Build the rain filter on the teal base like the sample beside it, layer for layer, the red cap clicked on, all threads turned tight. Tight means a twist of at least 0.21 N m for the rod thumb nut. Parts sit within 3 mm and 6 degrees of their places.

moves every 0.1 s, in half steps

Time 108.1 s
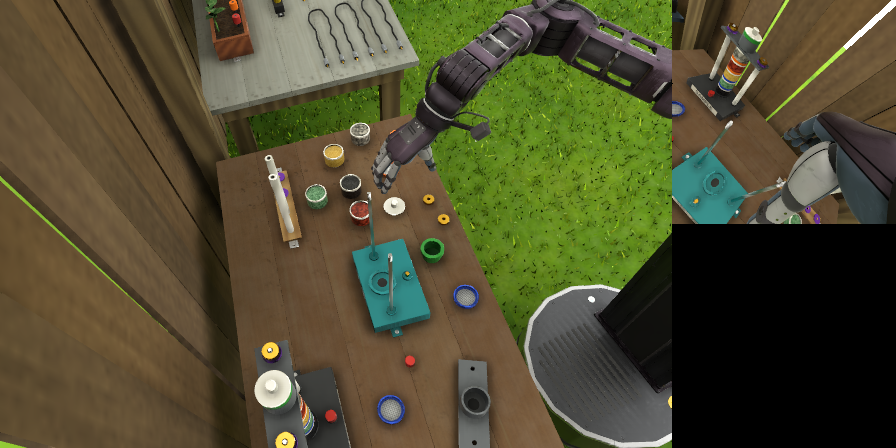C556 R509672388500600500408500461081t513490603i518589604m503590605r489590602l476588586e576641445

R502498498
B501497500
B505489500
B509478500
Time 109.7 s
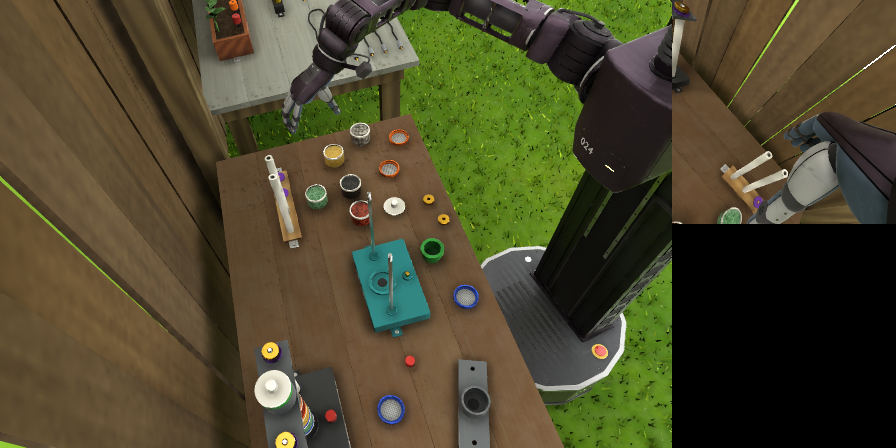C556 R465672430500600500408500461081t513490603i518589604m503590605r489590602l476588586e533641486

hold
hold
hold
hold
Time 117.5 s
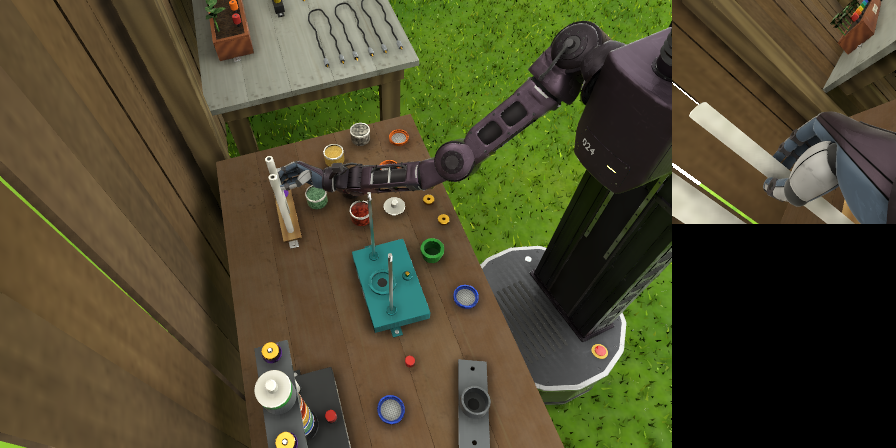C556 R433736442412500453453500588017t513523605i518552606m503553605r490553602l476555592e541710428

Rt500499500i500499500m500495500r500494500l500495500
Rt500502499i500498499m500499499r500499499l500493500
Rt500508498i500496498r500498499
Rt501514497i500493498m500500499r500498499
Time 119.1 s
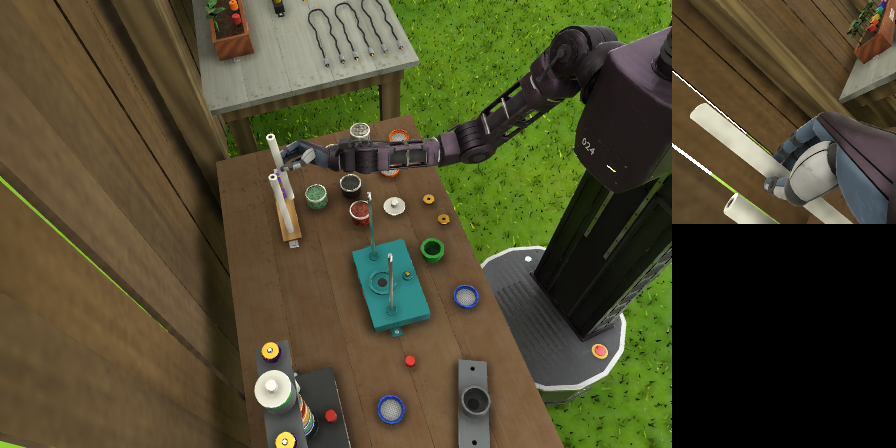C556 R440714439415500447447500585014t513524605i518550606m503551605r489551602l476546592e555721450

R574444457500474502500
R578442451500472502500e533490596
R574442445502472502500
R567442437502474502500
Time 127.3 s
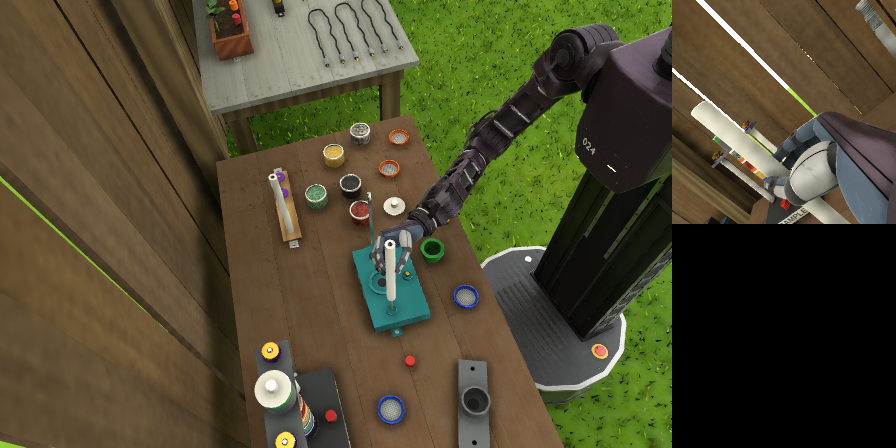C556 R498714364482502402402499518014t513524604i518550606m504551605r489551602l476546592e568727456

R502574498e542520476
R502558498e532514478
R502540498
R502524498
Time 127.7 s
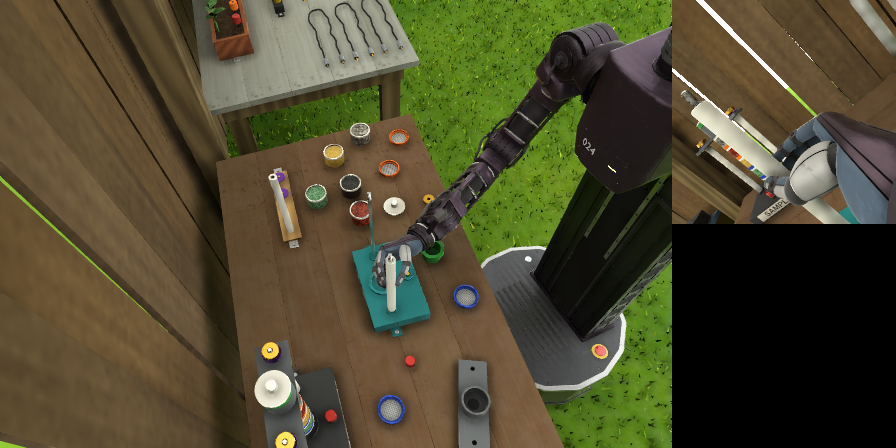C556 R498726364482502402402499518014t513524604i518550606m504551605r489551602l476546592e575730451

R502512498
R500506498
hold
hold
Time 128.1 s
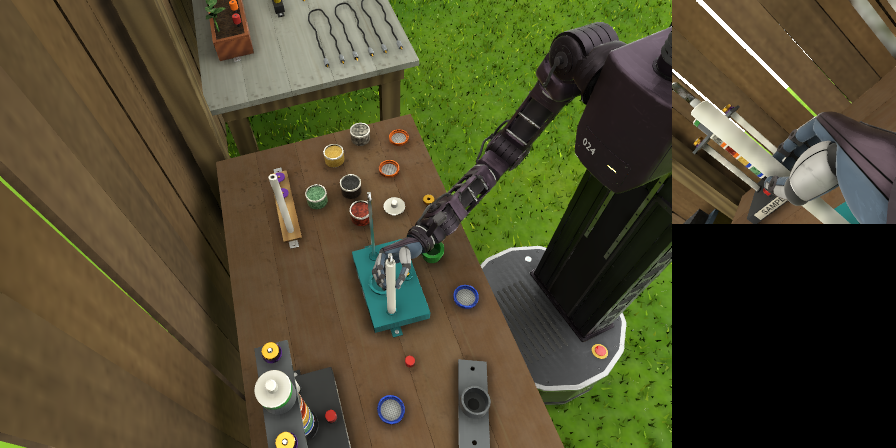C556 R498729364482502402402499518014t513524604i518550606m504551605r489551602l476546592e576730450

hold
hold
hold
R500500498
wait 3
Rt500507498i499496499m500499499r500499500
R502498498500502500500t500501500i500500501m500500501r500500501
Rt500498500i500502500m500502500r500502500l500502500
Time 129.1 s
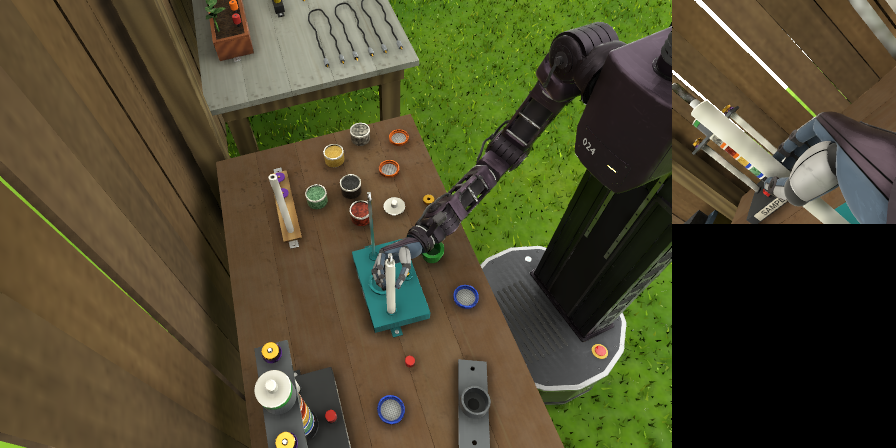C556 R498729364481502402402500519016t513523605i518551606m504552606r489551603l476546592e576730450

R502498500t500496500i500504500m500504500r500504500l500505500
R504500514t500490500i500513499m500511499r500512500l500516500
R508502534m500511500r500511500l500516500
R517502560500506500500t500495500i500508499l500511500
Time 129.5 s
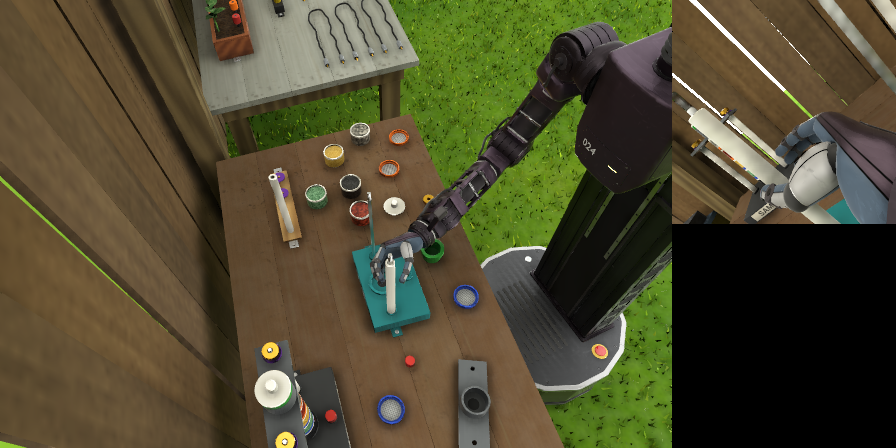C556 R499729369481502402402500519035t513514605i518563606m504562605r489562603l476561592e577730453

R527504580500514500500t500499500l501507500
R533506592500522500500t500501500
R533508596498526500500
R521508596498528500500
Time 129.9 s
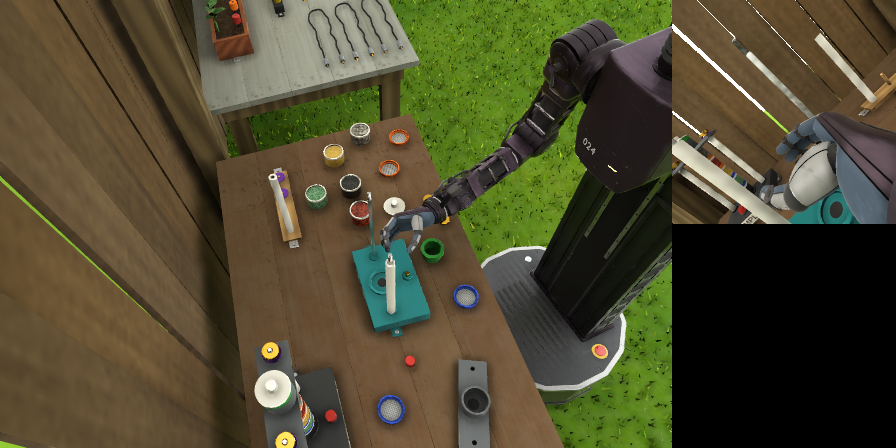C556 R504730387468502405405500532036t513515605i518564605m504564605r489564602l477566592e594731460

R503510596500530500500
R473510586500530500500
R449510572500528500500
R427510561498524500500
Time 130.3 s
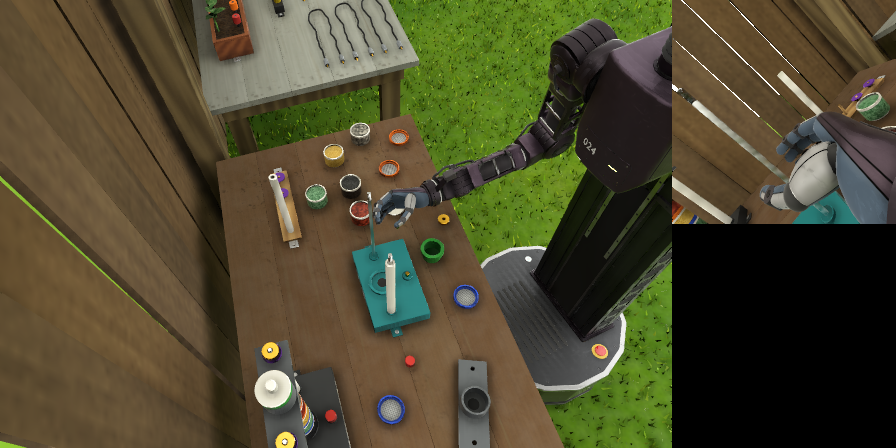C556 R498732407448501415415500552036t513515605i518564605m504564605r489564602l477566592e603731458

R412510553498522500500
R406508547500522500500
R404506545500522500500
R406506543500524500500
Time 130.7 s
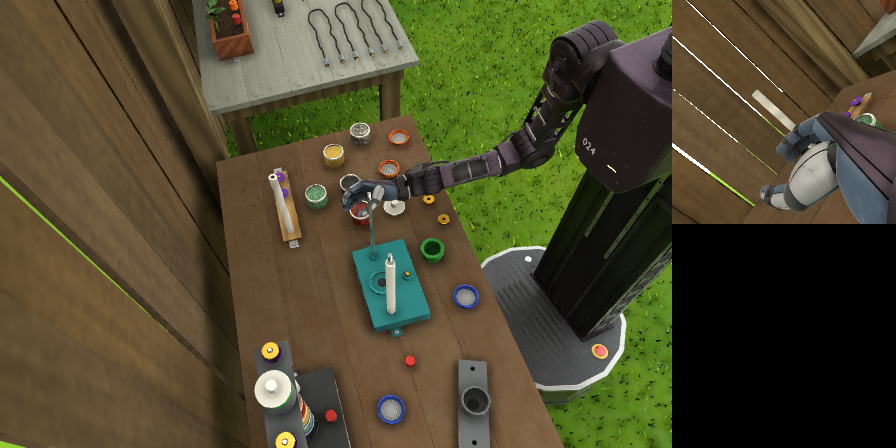C556 R480734417437500422422500563036t513515605i518564605m504564605r489564602l477566592e590732452

R406508545500524500500
R408510547500526500500
R408508549500526500500
R412508545500524500500
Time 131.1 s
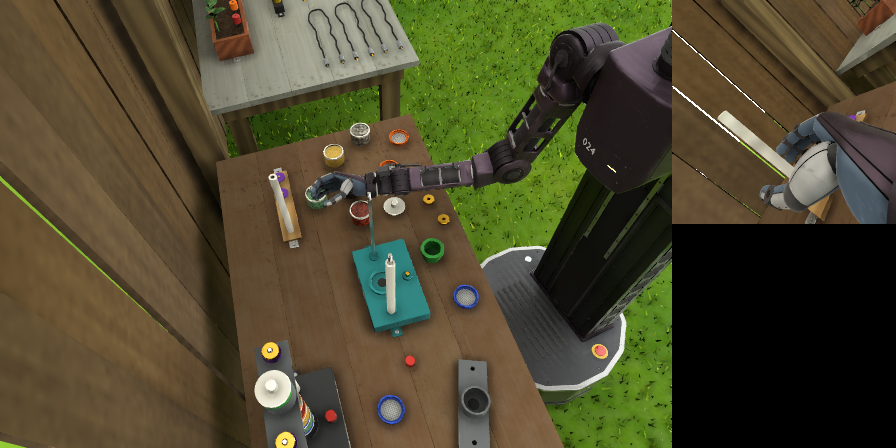C556 R457736429423499437437500577036t513515605i518564605m504564605r489564602l477566592e574730441

R418506537500520498500e415466443
R436504521502516498500e428466451
R456502502e448472464
R478500498500504500500e472484482
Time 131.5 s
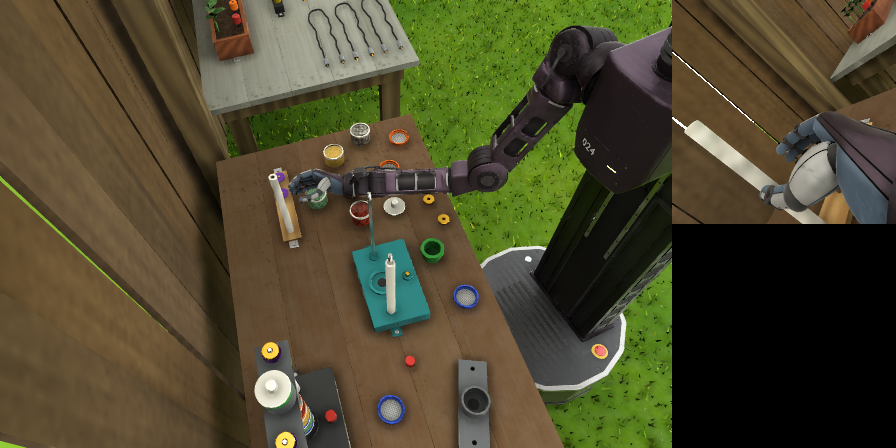C556 R445737433417500443443500583036t513515605i518564605m504564605r489564602l477566592e559724431

Re492494494
hold
hold
hold
R494498494
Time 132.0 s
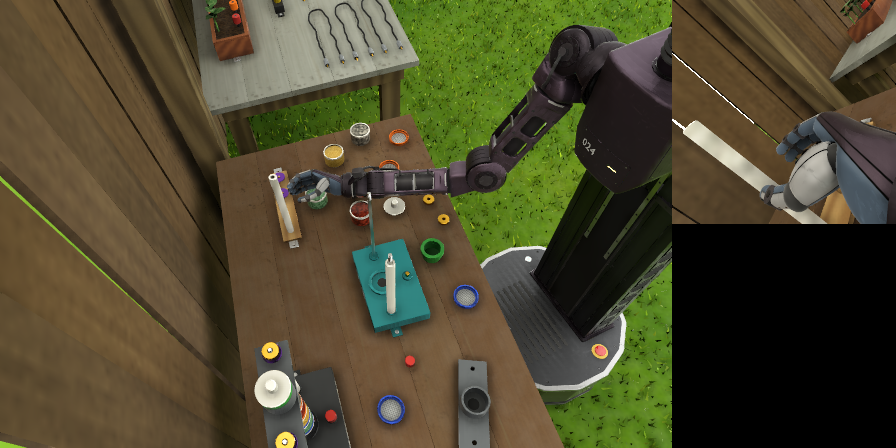C556 R445737433417500444444500583036t513515605i518564605m504564605r489564602l477566592e558723430

R484498488
R472498478
R466498472
R470498476
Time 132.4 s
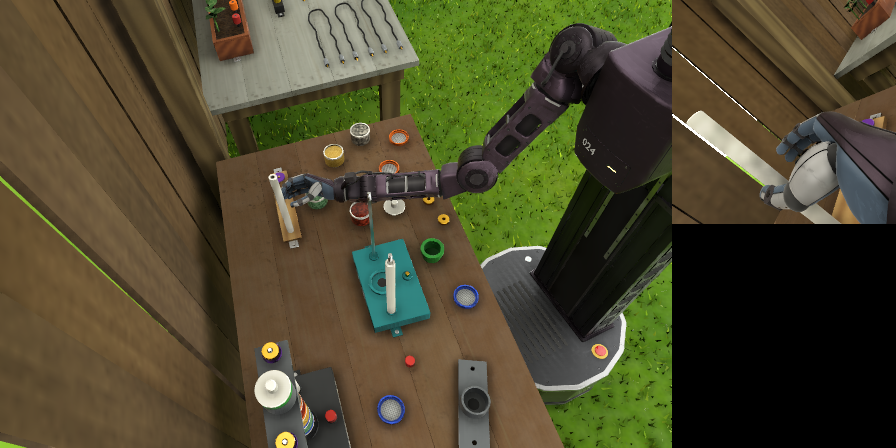C556 R439737429417500444444500583036t513515605i518564605m504564605r489564602l477566592e551718427

R482498486
R492498492
R498498496
R500498498
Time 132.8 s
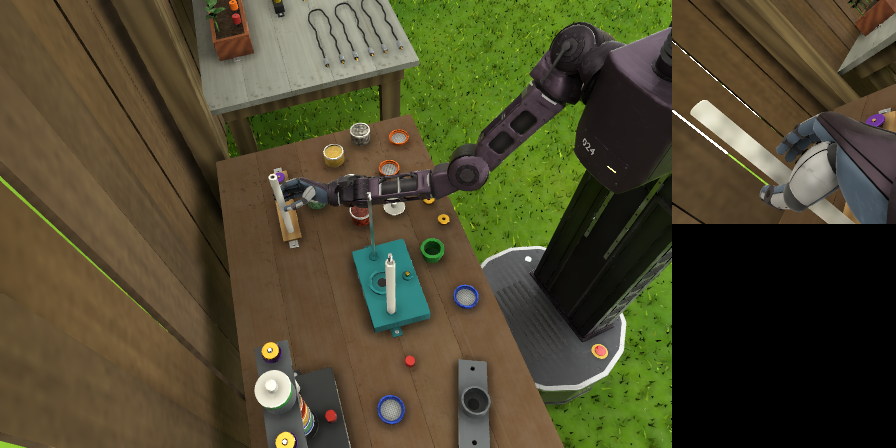C556 R436737427417500444444500583036t513515605i518564605m504564605r489564602l477566592e547715426

hold
R502498498
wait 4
R504498500
hold
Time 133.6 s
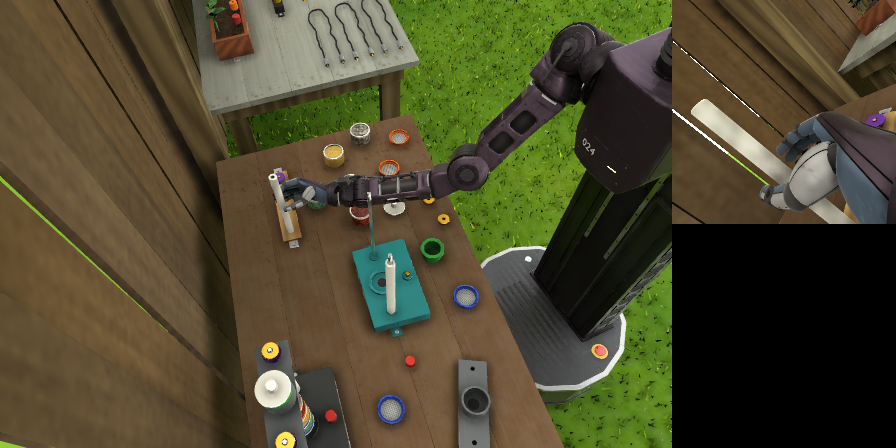C556 R436737427417500444444500583036t513515605i518564605m504564605r489564602l477566592e547715426

hold
hold
Rt500506500i499496500m500495500r500494500l500497500
hold
Ri500496500m500495500r500494500l500497500
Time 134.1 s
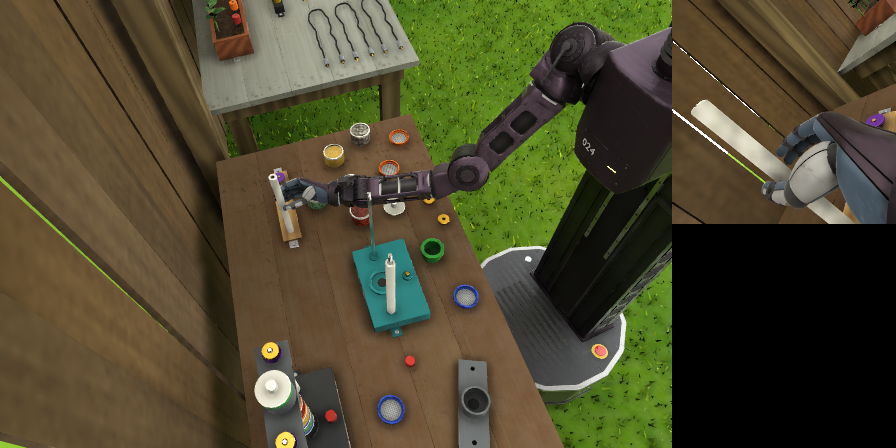C556 R436737427417500444444500583028t513520605i517560605m504560605r489559602l477564592e547715426

Rt500505500i500496500m500495500r500494500l500497500
Rt500505500i500496500m500495500r500494500l500497500
Ri500496500m500495500r500494500l500497500
Rt500504500i500496500m500495500r500494500l500496500
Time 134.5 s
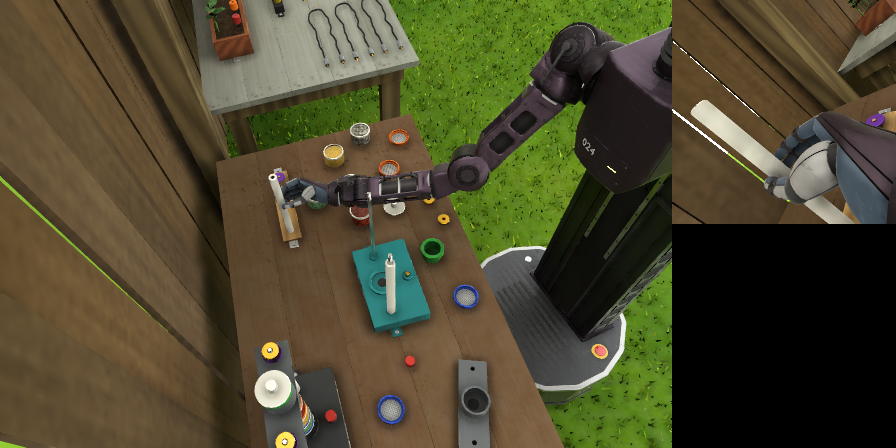C556 R436737427417500444444500583019t513524605i517556605m504555605r489553603l477561592e547715426

Rt499500500i500496500m500495500r500499499l500495500
Ri500496501m500495500l500495500
Rt500500499i500496500m500500499l500494500
Ri500495500m500501499l500494500
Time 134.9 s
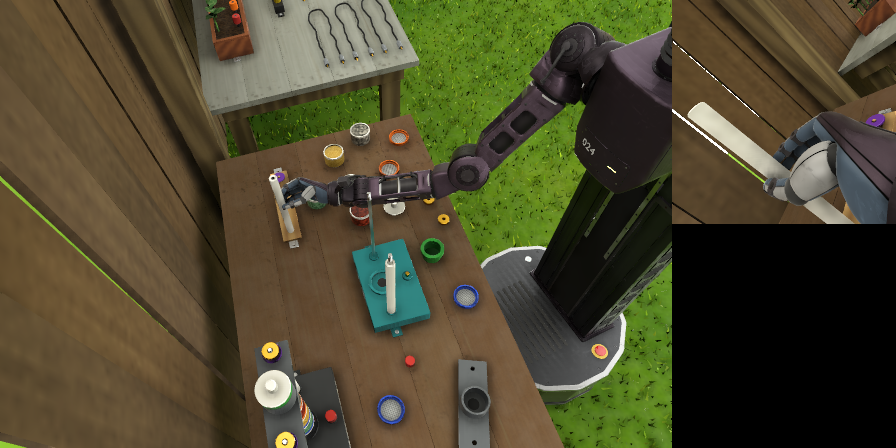C556 R436737427417500444444500583017t512522605i518551606m504552605r489552602l477553592e547715426

Ri500493499l500494500
Rt500506499i500498499m500498500l500494500
Rt501511497i500497498m500496499
Rt501516496i500495498m500495499r501499500
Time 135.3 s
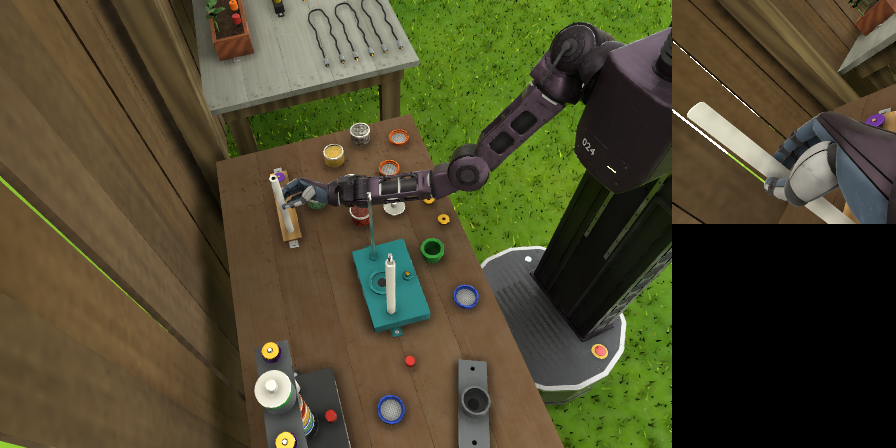C556 R436737427417500444444500583015t513523604i518551605m504551605r489552602l477547592e547715426

Rt501513497
R502488500i499492498
R502472500i499492497m500495498
R502450500
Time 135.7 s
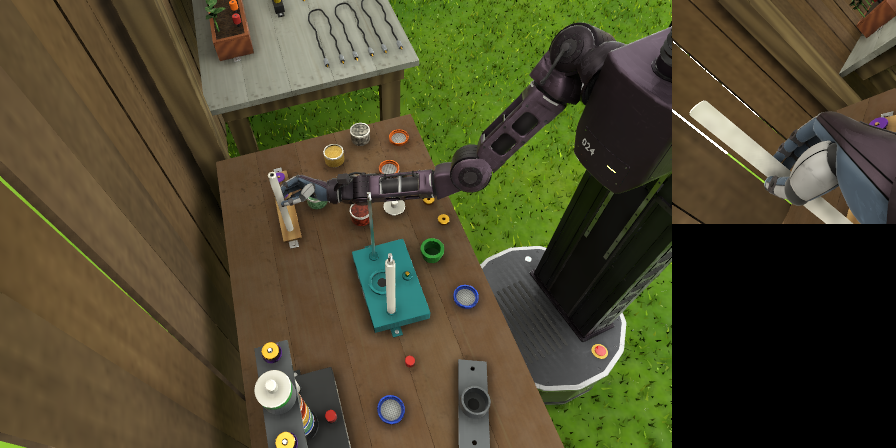C556 R436733427417500444444500583014t513524604i517551605m503551605r490552602l477546592e548716426

R502426500
R512412498502496502500
R528410488500486502500
R546416478500476502500
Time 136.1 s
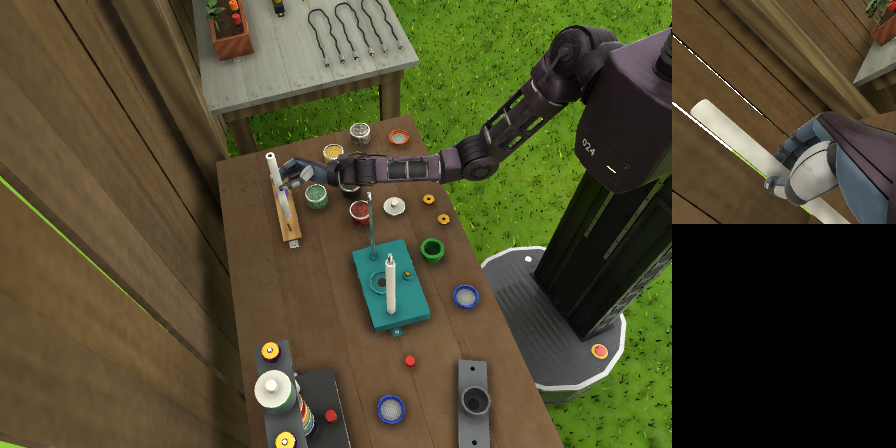C556 R440715426421500439439500579014t513524605i517551605m503551605r490552602l477546592e554722438

R560420469500470502500
R566424467500466502500
R568420465502464502500
R566418467502464502500
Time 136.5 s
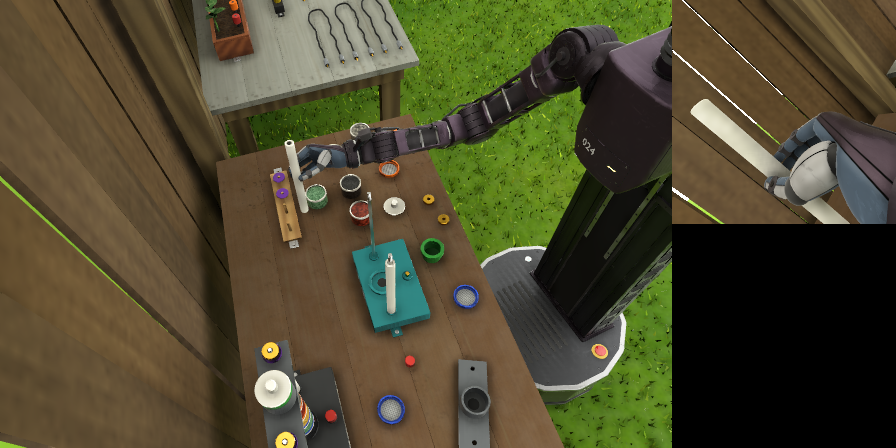C556 R454700419437500422422499563014t513524605i517551605m503551605r490552602l477546592e557720463

R564418469502466502500
R562416469502466504500e483438590
R560414469502466504500
R558412471500466504500
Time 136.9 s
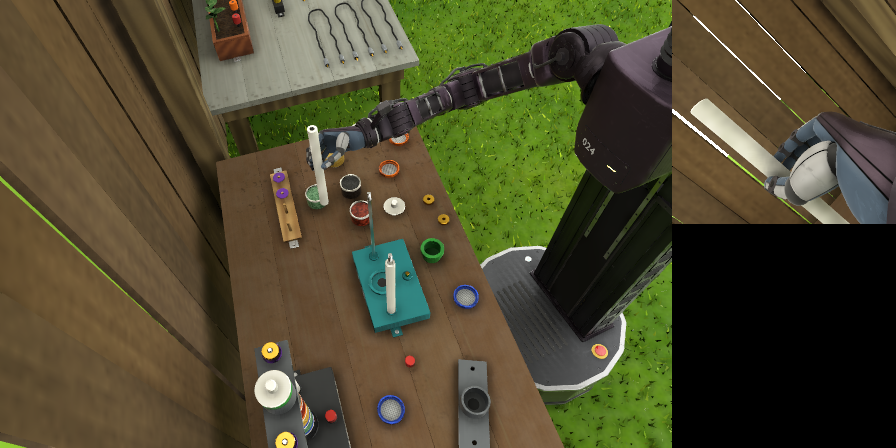C556 R466685412455501411411498545014t513524605i517551605m503551605r490552602l477546592e554708482

R560412471500466504500
R562414469500466504500
R564416469500468504500
R562426469500470504500
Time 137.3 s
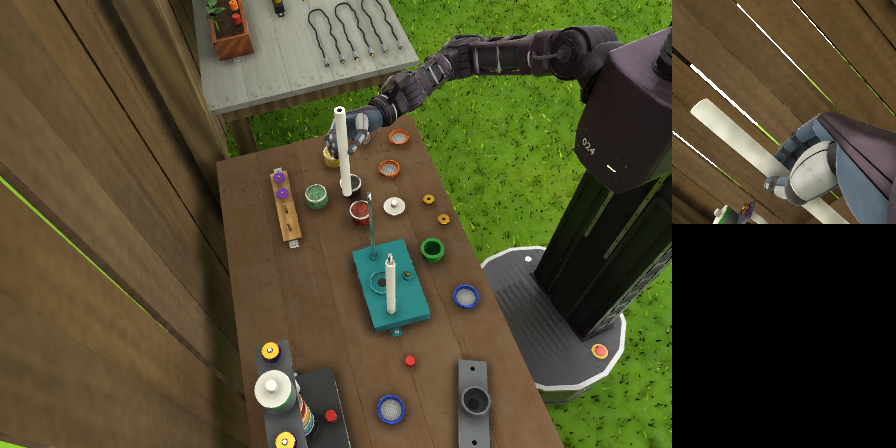C556 R480669406477500403403497523014t513524605i517551605m503551605r490552602l477546592e550693492

R556440472500474504500e488440528
R544462478500482504500e494460518
R530488486498488502500
R516502492
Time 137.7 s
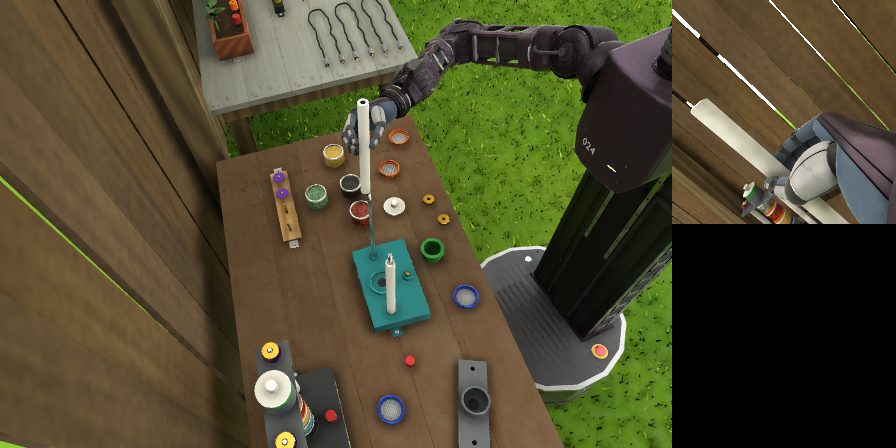C556 R490662401491500400400496509014t513524605i517551605m503551605r490552602l477546592e549685496

R506502496500498502500
hold
R500498498
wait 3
R500500498
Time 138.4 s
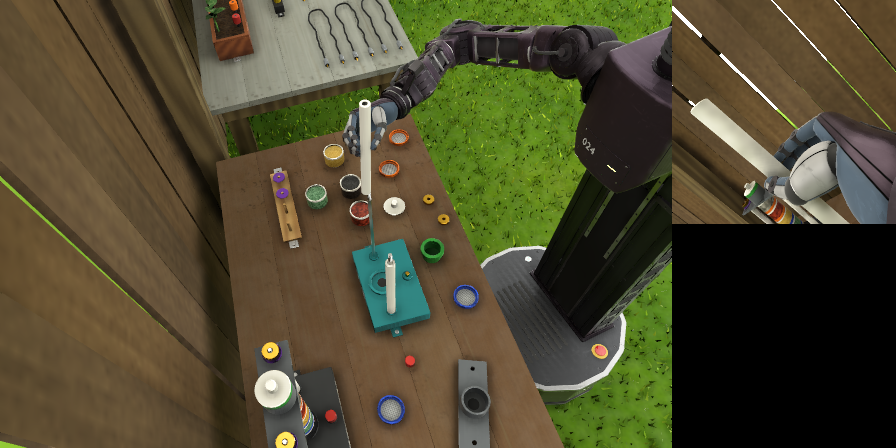C556 R490662401492500400400495508014t513524605i517551605m503551605r490552602l477546592e549686496

hold
hold
hold
Ri500495499m500495498
hold
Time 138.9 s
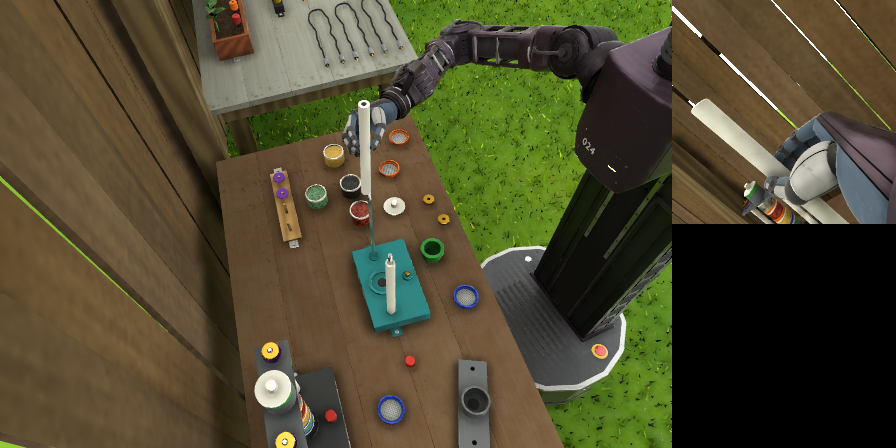C556 R490662401492500400400495508014t513524604i518551606m503551605r490552602l477546592e549686496

Ri500494498
Rt501511497
hold
hold
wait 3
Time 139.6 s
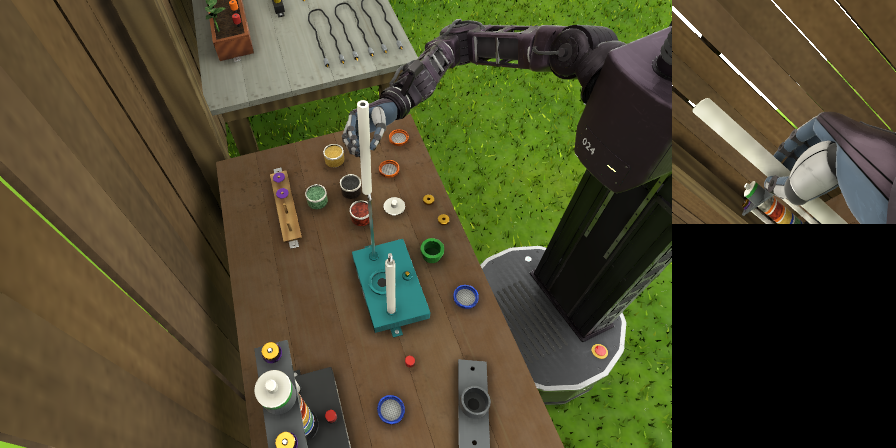C556 R490662401492500400400495508014t513524605i518551605m503551605r490552602l477546592e549686496

R502500496502500498500
R502502496504500496500
R502506498504500496500
R502508498
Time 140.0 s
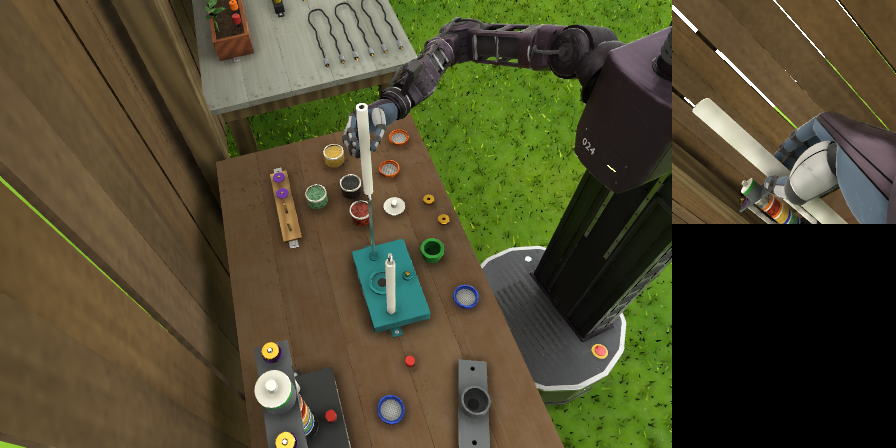C556 R490663401492502400400498508014t513524605i518551605m503551605r490552602l477546592e549685496

R502510498
R502512498
R502512498
R502510498
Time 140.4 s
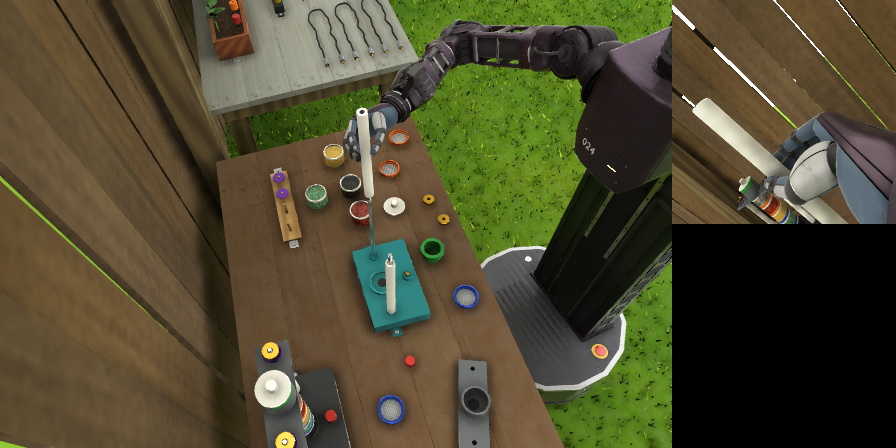C556 R490665401492502400400498508014t513524605i518551605m503551605r490552602l477546592e549686496

R502510498
R502508498
hold
hold
